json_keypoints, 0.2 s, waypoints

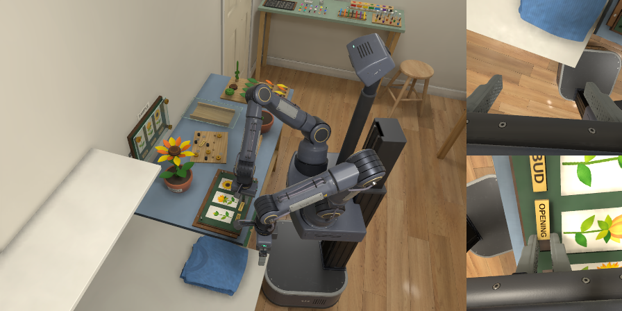R 382 53 42, -1 0 -100, 97 -25 -1, 15. L 321 402 253, 0 0 -100, 0 -100 0, 110. Base. Camera 418 1011 1335, 1 -69 -72, -100 -4 2
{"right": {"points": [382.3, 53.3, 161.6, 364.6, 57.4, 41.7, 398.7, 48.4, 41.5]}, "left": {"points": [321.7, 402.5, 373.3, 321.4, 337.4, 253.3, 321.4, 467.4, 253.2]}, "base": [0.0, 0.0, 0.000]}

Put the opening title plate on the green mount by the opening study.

{"right": {"points": [384.0, 57.2, 155.1, 369.1, 60.5, 35.2, 397.8, 53.1, 35.1]}, "left": {"points": [321.4, 402.4, 373.3, 321.3, 337.4, 253.3, 321.3, 467.4, 253.3]}, "base": [0.5, 0.5, 0.000]}
